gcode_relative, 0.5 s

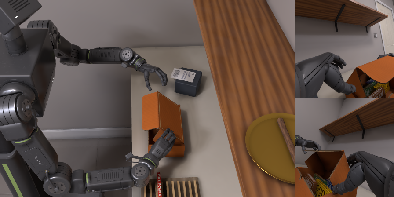R 552 -65 122, 23 84 -49, 59 28 76, 66, tips 13 0 104, 18 80 105, 3 76 105, -10 76 102, -23 75 92. L 529 185 174, 30 -72 -63, -83 14 -55, 58, tips 12 -4 104, 18 -75 105, 4 -75 105, -11 -74 102, -23 -74 91. Base. Camera 499 -945 1230, -1 71 -71, 100 0 -1

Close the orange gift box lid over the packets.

T1 G91 G1 X1.1 Y0.4 Z-5.5 A0.0 B0.0 C0.0 S46.0
T1 M100 (thumb) 0.3 8.6 0.6
T1 M100 (index) 0.0 -6.2 0.9
T1 M100 (middle) 0.0 -3.8 0.0
T1 M100 (ring) 0.0 -4.7 0.0
T1 M100 (little) -0.1 -4.7 0.6
T2 G91 G1 X-10.4 Y-44.0 Z38.2 A9.6 B9.4 C10.9 S58.5
